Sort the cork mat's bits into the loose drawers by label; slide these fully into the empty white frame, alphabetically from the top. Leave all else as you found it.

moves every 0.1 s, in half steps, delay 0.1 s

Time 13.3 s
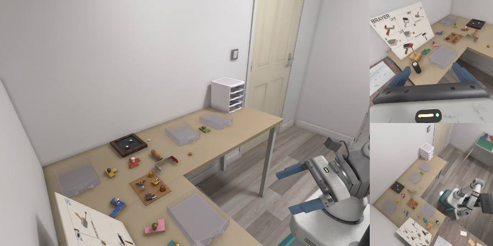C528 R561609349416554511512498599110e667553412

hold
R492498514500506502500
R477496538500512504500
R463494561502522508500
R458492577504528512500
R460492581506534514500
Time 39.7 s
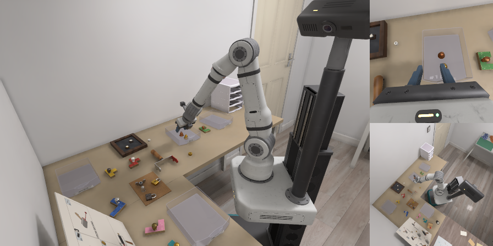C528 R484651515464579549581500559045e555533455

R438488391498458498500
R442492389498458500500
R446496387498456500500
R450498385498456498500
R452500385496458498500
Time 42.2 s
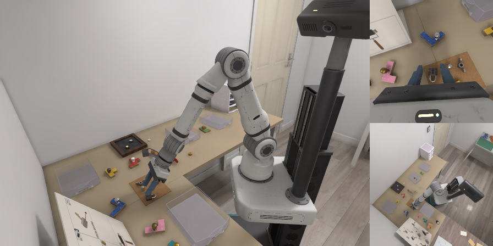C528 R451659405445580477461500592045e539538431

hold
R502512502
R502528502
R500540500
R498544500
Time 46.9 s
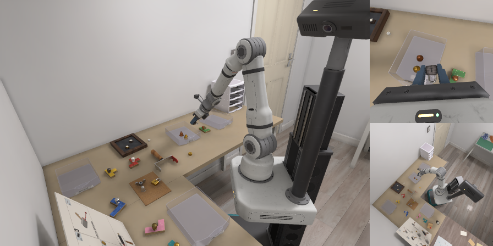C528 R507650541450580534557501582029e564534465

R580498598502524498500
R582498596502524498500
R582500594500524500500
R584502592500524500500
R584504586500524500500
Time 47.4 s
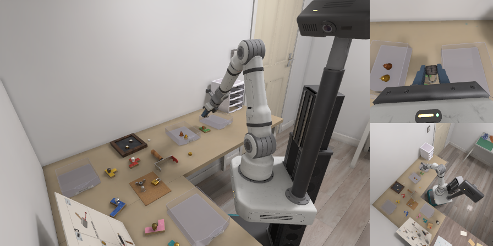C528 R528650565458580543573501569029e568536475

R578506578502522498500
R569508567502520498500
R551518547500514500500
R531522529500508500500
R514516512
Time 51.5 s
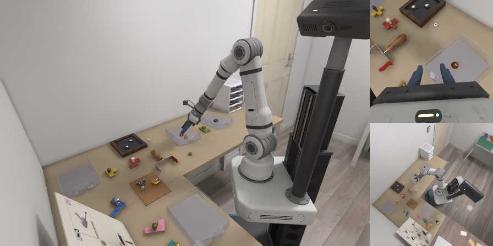C528 R488651511439580500502502600045e561534463

R442502393498462502500
R444504391498464502500
R446506391500464500500
R450504389500464500500
R452504389500464500500
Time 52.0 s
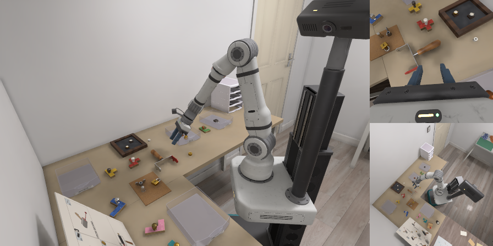C528 R474652484442580481471502596045e555534459

R456504389498464500500
R456506387498466500500
R460504385500466500500
R462506385500466502500
R464506387500466502500
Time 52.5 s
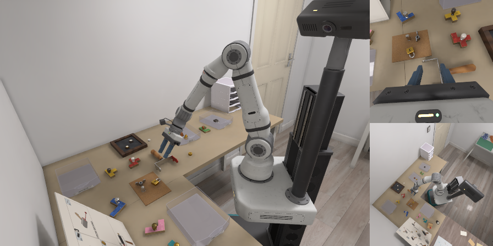C528 R463654455451580465444502583045e548535453

R466506389500468502500
R472508397502472500500
R476510411502476500500
R483516438500482502500
R491522464500488502500
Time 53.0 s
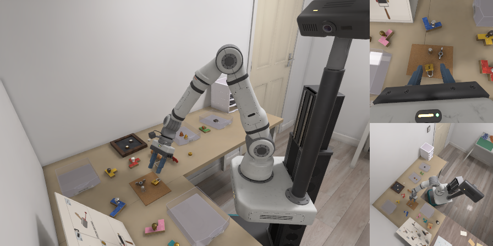C528 R456656431460580456426501567045e539537447

R496516484
hold
hold
hold
hold
R502518500500496500500
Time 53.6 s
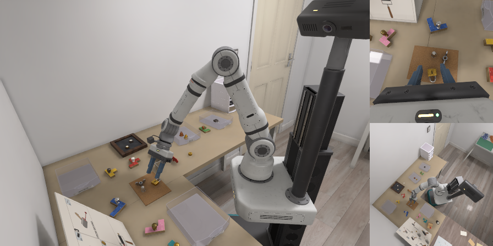C528 R455659426462580454423500563045e535539446

R504536500500494500500
R502546502500494500500
R502542502
R502534500
R500526500
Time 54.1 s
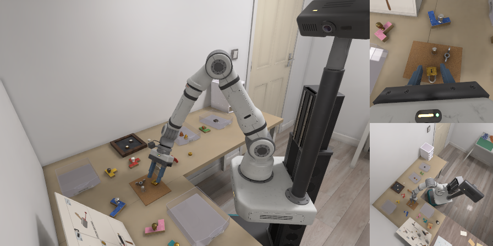C528 R455666426463580452420500561045e529542447

R500514500
hold
hold
R500500500500500498460
R500500500500500498460
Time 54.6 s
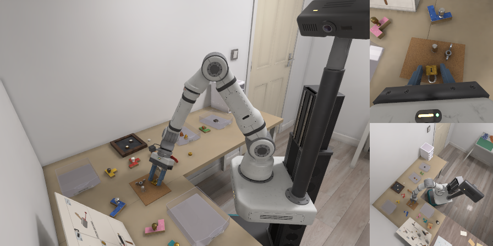C528 R456670426463580452420500561045e526544447

R500500498500500500460
hold
R500500500500500500464
hold
hold
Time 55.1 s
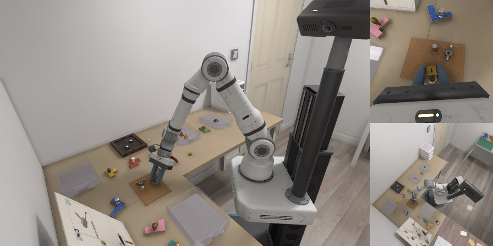C528 R455670426464580452421500561029e526544447

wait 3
R502476500
R504450504
R513430526498506500500
R525432553496512500500
R534444579494518500500
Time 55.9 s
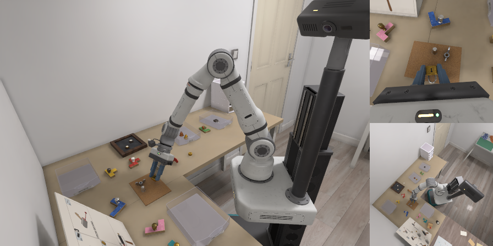C528 R457662428463580453421500562029e533540447

R542458593494520500500
R544472601496524500500
R546480605498524498500
R546488605498524498500
R546492607500524498500
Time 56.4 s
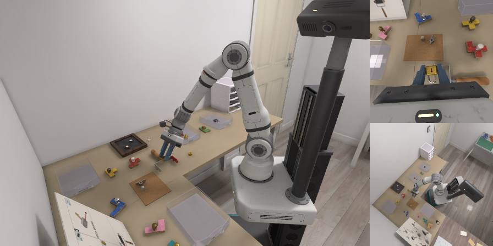C528 R467652451455578457434504575029e548535453

R548494607500526500500
R550494607500526500500
R552496607500526500500
R552498605502528498500
R554500603502528498500
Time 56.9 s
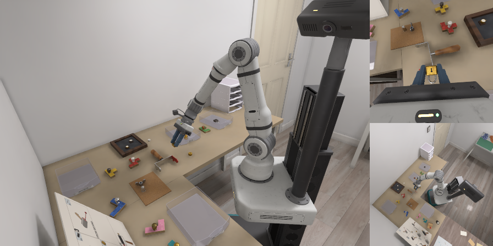C528 R479650478447578466451505587029e556533458

R556500603502528498500
R558500605502528498500
R560498603502530498500
R564498601502530500500
R566500599502528500500
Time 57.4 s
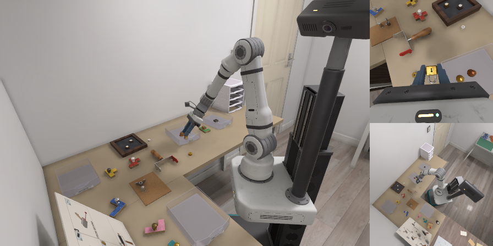C528 R494649503441579481474504597029e562533463

R568500599502528498500
R568500597502530498500
R572500598502530498500
R574500596502530498500
R576498594502530498500
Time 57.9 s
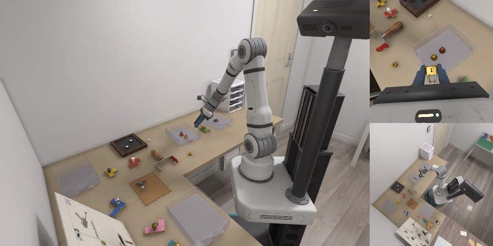C528 R511649528439579497499504600029e567535470

R576500592502530498500
R580502592502530498500
R580502590502530498500
R584502586502530498500
R584502586502530498500
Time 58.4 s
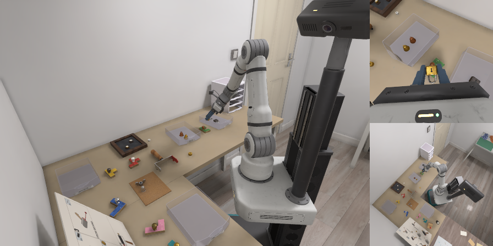C528 R529649548441580511522503597029e573537477

R586506584502532498500
R584508580502530498500
R577512570502528498500
R567516559502524498500
R547522539502516500500
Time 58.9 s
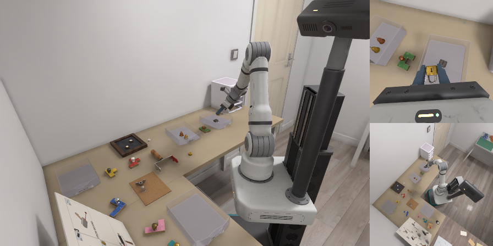C528 R552651571447580529549501587029e579540486

R530524523500510500500
R514518510
hold
R500500500
hold
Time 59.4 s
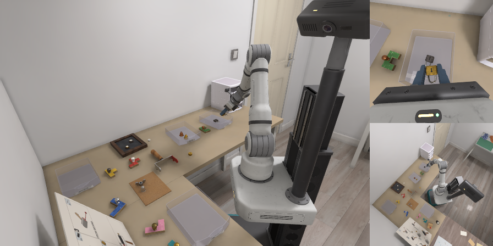C528 R559655577450580533556501583029e582543491

hold
R498524498
R498548496
R498562498
R500556498
